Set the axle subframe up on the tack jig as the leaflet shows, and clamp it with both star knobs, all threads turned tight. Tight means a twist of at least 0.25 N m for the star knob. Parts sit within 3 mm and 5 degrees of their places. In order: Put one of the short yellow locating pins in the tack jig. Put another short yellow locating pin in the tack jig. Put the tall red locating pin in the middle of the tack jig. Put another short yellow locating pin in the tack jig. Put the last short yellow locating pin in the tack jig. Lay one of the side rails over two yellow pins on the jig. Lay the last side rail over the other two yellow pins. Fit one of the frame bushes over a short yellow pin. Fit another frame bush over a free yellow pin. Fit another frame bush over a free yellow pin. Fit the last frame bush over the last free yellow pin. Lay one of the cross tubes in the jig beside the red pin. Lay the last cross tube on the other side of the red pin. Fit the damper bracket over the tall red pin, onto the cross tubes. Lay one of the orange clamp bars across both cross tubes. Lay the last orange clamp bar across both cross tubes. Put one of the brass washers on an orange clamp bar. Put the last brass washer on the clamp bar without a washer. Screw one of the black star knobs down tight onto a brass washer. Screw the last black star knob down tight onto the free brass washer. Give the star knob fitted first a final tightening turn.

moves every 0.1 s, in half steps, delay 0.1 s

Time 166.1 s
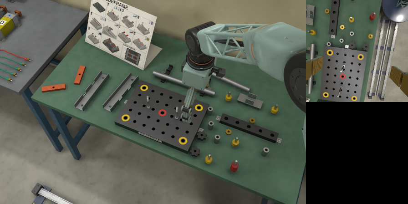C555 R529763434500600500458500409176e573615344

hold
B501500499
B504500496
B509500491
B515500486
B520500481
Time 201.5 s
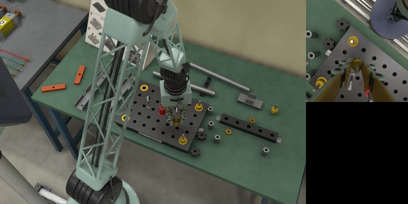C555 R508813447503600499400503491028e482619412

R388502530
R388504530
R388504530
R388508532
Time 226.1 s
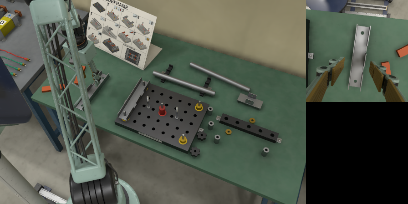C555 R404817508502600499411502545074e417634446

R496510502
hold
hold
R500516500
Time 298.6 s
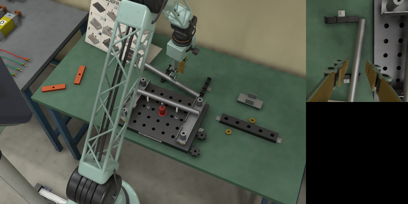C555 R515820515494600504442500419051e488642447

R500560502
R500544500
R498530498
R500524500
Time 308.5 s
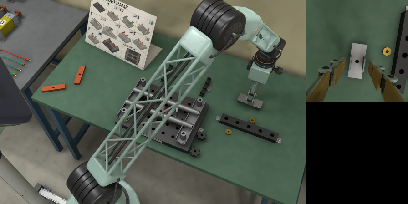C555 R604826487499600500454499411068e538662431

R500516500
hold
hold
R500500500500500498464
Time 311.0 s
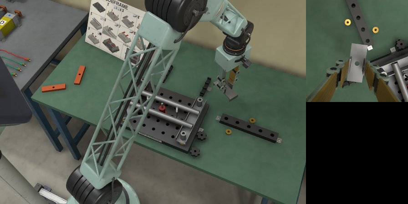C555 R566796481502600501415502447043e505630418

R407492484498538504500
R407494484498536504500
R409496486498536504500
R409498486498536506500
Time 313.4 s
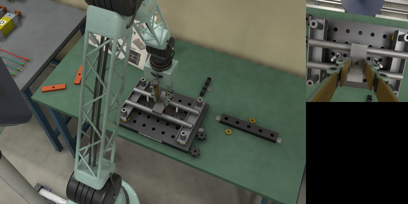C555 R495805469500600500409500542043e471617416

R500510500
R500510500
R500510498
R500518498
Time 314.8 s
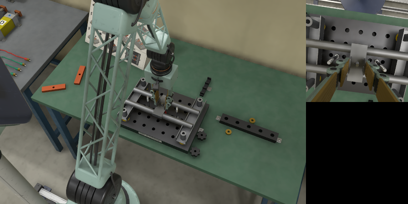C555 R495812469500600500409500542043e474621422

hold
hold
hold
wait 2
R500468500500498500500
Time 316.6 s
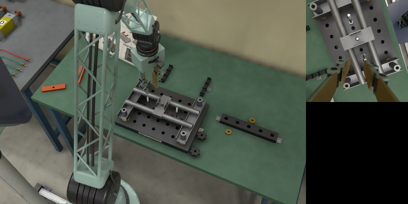C555 R481799484500600499424500436041e461618420

R474536526502440502500
R483556517500462500500
R492564507
R498556500502498502500
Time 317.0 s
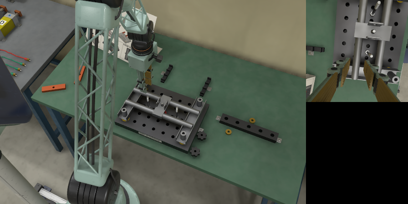C555 R476806489501600499457499410041e460622428

R500544498
R502530498
R500526500
R500522500
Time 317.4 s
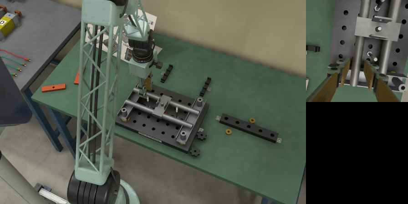C555 R476816489500600499458499409041e462627436

R500516500502500500474
R500508500
hold
hold
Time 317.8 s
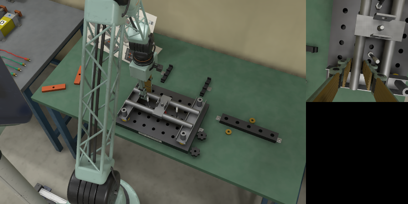C555 R476820489500600500458500409028e463629439

hold
hold
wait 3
R502498500
R504498498
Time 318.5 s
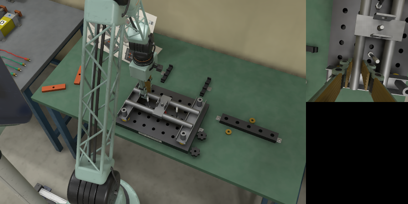C555 R476820489500600500458500409026e463629439

R506498498
R504500498500500500500
hold
hold
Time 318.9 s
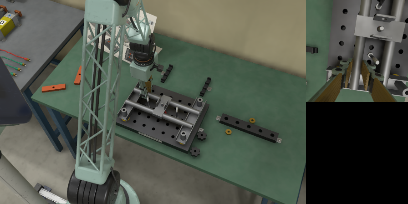C555 R476820489500600500458500409026e464629439

R502502500500500500512
hold
hold
hold
hold
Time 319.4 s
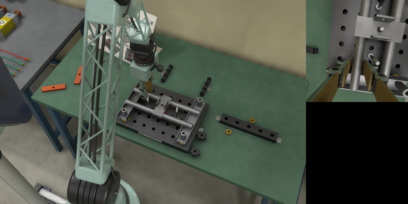C555 R477820489500600500457500410038e464629439

hold
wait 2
R498478500
R492456503500502500500
R477434510500510500500
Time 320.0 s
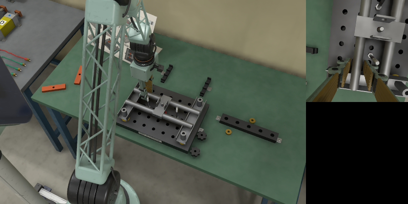C555 R477819489500600500458500409038e463628438

R458432523500518500516
R432444535498526500500
R413466544498532500500
R403486549498536500500
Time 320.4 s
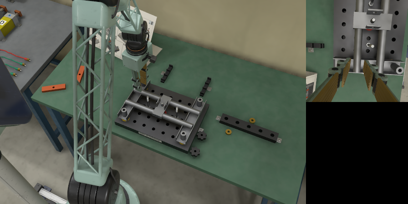C555 R468805493500600501447501415039e455622429

R401490547500538502500
R403496549500538504500
R403498549500536504500
R401500551502536504500
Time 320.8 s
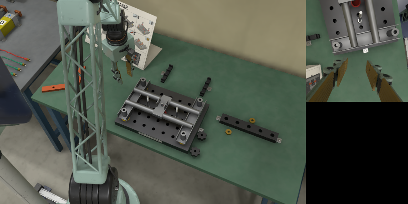C555 R448802503502600499426501433054e443623433

R401500549502538504500
R401502549502538504500
R401504549502538504500
R401508549502538504500
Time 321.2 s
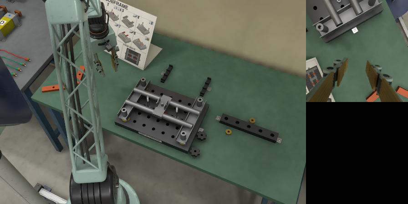C555 R428802514502600499410501456054e432627439

R401512549502536504500
R401516549502536504500
R403522549502538504500
R405530547502536504500
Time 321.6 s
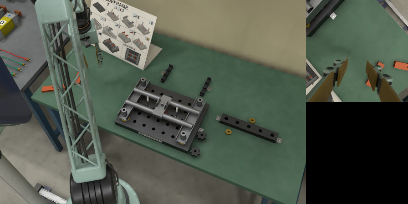C555 R407804524502600499402502482054e421633446

R409540544502534504500
R420556538502530504500
R438566530504524504500
R463562521504514504500
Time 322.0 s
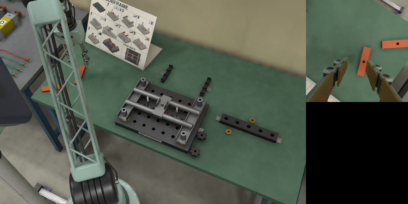C555 R388812533502600499400502507054e409643455

R483546509
R494526502
R498510498502500504500
hold
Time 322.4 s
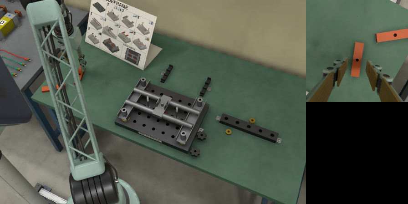C555 R383822536501600500401501513054e405650461

hold
hold
hold
R500520500
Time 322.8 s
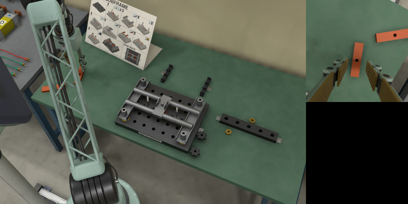C555 R383822536500600500401500514054e406649461

R500542500
R500554500
R500548500
R500538500
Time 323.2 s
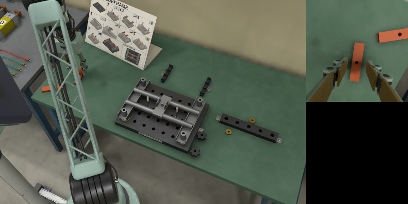C555 R383831536500600500401500514054e405653464

R500532500
R500514500
hold
R500500500
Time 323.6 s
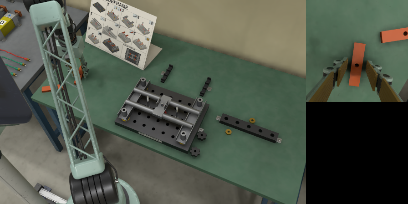C555 R383836536500600500401500514054e404657467

R500500500500502500464
hold
R500500500500500500500
hold
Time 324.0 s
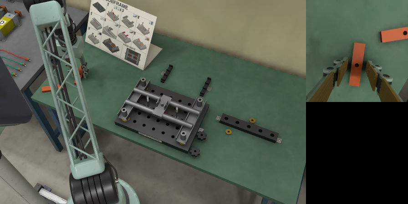C555 R383836536500600500401500514044e404657467

hold
hold
hold
hold
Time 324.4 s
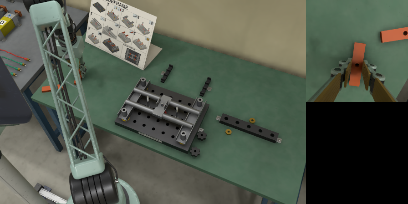C555 R383836536500600500401500514029e404657467

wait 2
R502478498
R504452496
R515420491500502500500
R529404484
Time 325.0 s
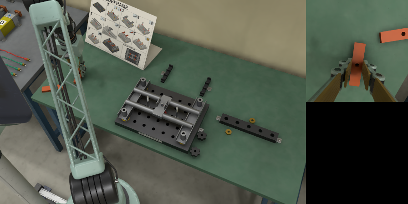C555 R383832535500600500401500514029e405654465

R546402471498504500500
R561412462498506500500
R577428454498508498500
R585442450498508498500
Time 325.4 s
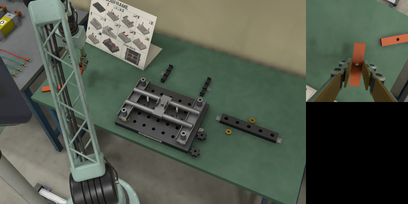C555 R392813530499600501401499517029e413640452

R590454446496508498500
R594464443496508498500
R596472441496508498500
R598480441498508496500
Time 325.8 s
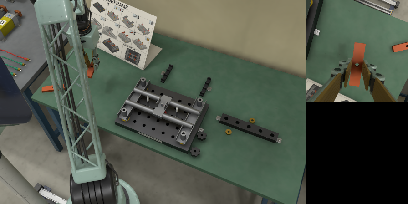C555 R411802518499600501403498523029e425629441

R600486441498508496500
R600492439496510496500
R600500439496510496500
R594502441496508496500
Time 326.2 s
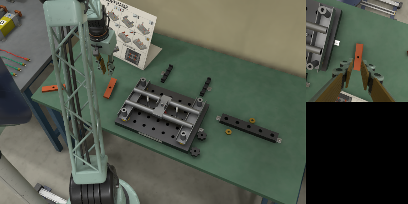C555 R432799506498600502404498529018e436622431

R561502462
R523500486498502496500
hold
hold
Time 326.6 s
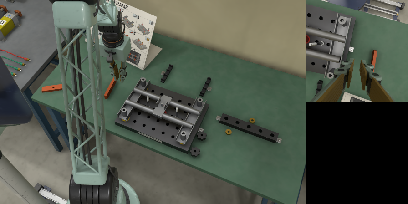C555 R445799498498600501406498533018e443620427

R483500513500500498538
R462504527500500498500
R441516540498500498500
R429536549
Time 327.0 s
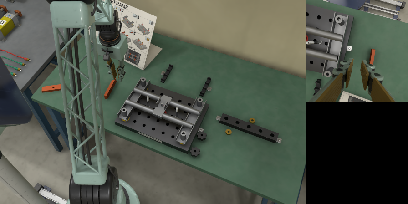C555 R441799500500600501406500533030e441621428

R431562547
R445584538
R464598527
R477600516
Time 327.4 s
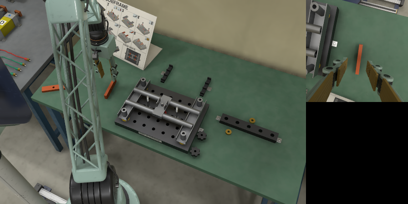C555 R427811510502600499406502533056e432630443

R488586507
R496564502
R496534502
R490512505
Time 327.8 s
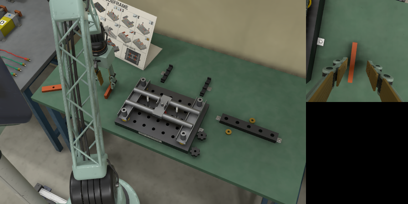C555 R424829512501600499406501533056e429641457

R486498503
R486494503
R484496505
R484498505
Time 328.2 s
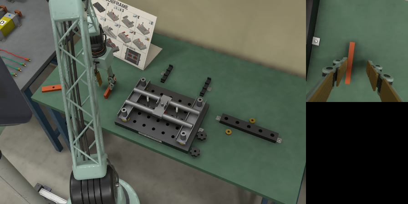C555 R422830513500600500406500533056e428642457

R486500505
R490498503
R502482500
R516468495
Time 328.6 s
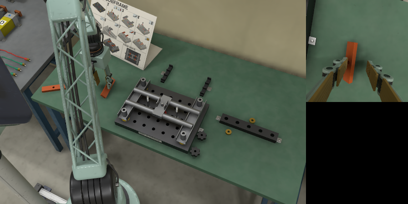C555 R419830514500600500406500533056e426642457

R520464495
R516472495
R510484497
hold
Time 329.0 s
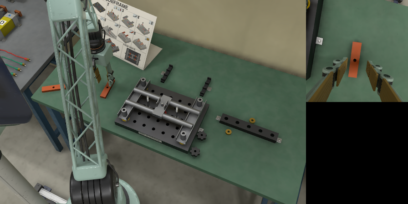C555 R422823513500600501406500533056e428637452

hold
hold
hold
R502520498498500500497
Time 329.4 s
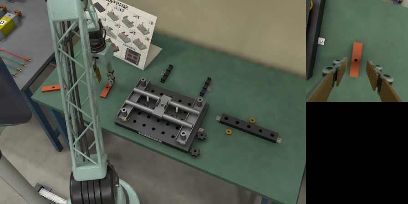C555 R422823513500600500406500533056e429637452

R506538496
R506550498
R502548498
R500542500
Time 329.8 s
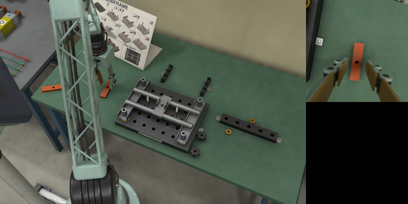C555 R423829512500600499406500533053e429641457

R500532500
R500514500
hold
R500500498
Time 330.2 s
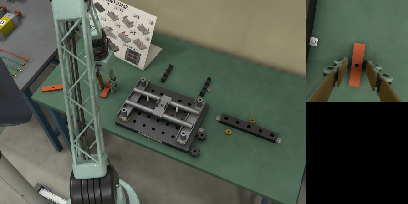C555 R423836512500600499406500533053e428645461

R500500500502500500465
hold
R500500500500500500500
hold
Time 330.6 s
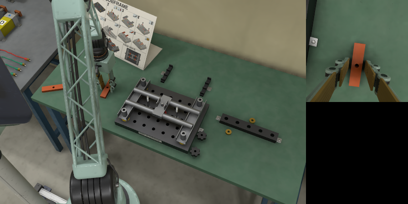C555 R423836512500600500406500533040e428645461

hold
hold
hold
hold
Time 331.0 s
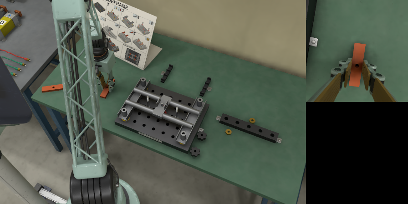C555 R423836512500600500406500533029e428645461

hold
R502480500
R504458498
R510430493
R519412489
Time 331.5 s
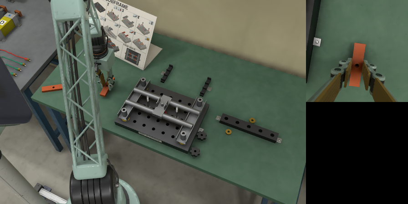C555 R424830512500600500406500533029e429643458

R535406478498502500500
R548412469498504500500
R561426462498504500500
R571436455498504498500
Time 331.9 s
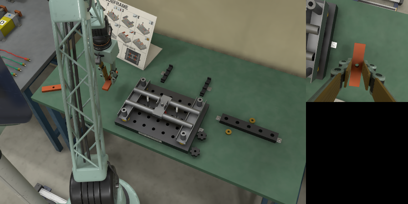C555 R432812507499600500406499535029e434630443

R579452450498504498500
R584464446498504498500
R588474444498506498500
R588482442
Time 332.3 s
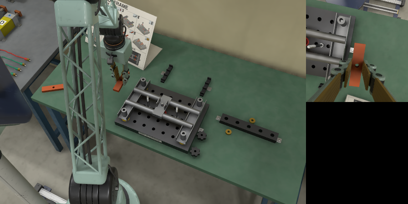C555 R449802496499600501407498537029e444621430

R588488444498506496500
R588494442
R584498444496504496500
R577502451498504496500
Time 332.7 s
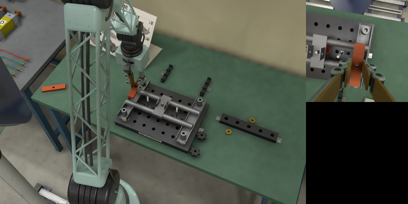C555 R467800484498600501409498540029e454617421

R557508462496504496500
R536514475
R517512491
hold
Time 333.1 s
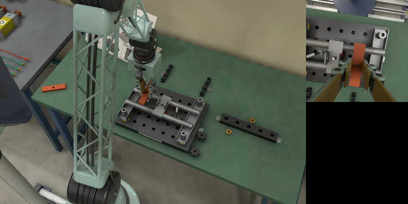C555 R478803477499600500410499543029e461617419

R498498500500500498500
hold
R500500500
R500502502
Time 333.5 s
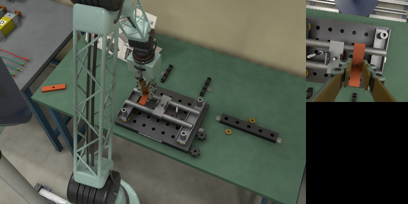C555 R478803477500600500410500543029e461617419

R500506502
R500508500
R500510500
R500508500
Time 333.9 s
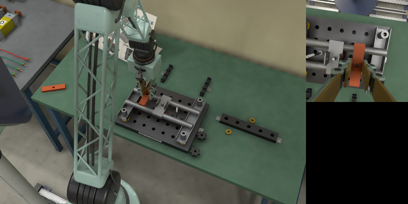C555 R478805477500600500410500543029e461618421

R500510500
R500516500
R500526500
R500528500
